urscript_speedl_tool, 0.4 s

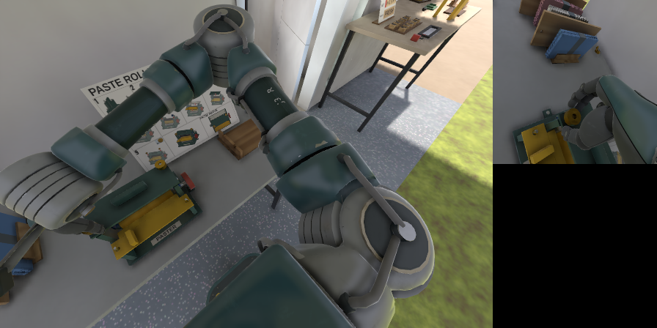R -339 389 90, 0 100 0, -99 0 14, 31, tips 15 24 124, 23 70 125, 7 70 126, -10 41 66, -21 40 59. Base. Head -39 57. Camera 548, 0 84 55, 100 0 0

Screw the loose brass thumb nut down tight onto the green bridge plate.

speedl(in_tool([-0.003, 0.002, -0.002, 0.00, 0.00, -1.08]), a=5)
rq_move(209)
set_thumb([0.000, 0.017, 0.000])
set_index([0.000, -0.018, 0.000])
set_middle([0.000, -0.021, 0.000])
set_ring([0.000, 0.000, 0.000])
set_little([0.000, 0.000, 0.000])
set_base([0.000, 0.000, 0.000])
set_head([0.00, 0.00])
